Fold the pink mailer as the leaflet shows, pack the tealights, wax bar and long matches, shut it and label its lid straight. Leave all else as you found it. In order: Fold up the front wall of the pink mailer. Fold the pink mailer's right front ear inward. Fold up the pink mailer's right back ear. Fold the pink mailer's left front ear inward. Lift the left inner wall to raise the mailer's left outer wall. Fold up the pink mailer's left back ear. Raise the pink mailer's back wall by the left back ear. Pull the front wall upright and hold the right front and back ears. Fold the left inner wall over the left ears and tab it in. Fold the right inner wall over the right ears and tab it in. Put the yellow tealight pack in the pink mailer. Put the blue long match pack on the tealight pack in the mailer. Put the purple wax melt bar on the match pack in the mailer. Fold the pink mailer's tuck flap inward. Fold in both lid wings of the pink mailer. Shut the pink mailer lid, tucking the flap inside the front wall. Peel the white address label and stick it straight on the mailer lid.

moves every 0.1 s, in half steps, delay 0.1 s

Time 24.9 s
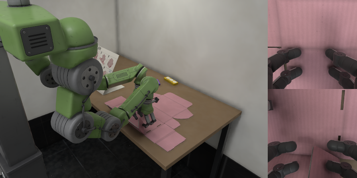C529 R515678479490598514563517424044t518470630i518530631m482529631r482470631e474630412 L511685521502600499563498422039t518529646i518474644m482475644r482537645e441620488

R595496497500502493500t500504500i500497500m500497499r500503500
R591502526499500492500t500506500i500495500m500494499r500505500
R588506546499500492500r500505500
R589512545500502493500i500495500m500495500r500505500
R593516530502502491500t500502500i500495500m500496500r500505500
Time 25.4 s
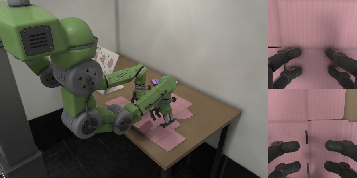C529 R540678480495599514564514424035t518475630i518526630m482525630r482474631e487626419 L511685521502600499563498422039t518529646i518474644m482475644r482537645e441620488

R596520515502502491500
R591520506500500493500t500502500m500498500
R558512503502500494500t500499500
Rt500502499i500495498m500495498r500505498
R500502503t500501500i500500501m500499500r500501500
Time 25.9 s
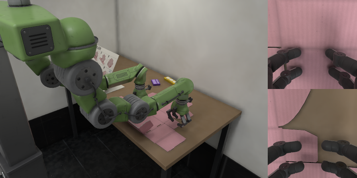C529 R563682483500599515564511424028t518477630i518521630m482521630r482479630e502620427 L511685520502600499563498422039t518528646i518473644m482475644r482537645e441620488

R498502503t500502500i500497499m500498499r500503499
Rt500501501i500502501m500502501r500498501
hold
hold
R499502504
hold
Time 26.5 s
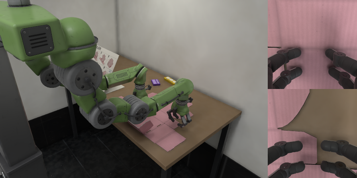C529 R563682483502599515564511424026t518478631i518520630m482521630r482480630e501620426 L511685520502600499563498422039t518528646i518473644m482475644r482537645e441620488

hold
hold
R498520503
R496538505
R498536506
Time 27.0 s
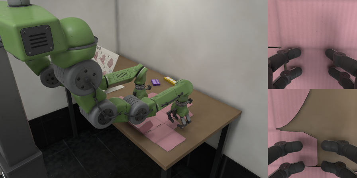C529 R562685483501599515563511423026t518479631i518521631m482521630r482479630e501621427 L511685520502600499563498422039t518528646i518473644m482475644r482537645e441620488

R498522506
R493510510
R488504516
R487502518
R489502514
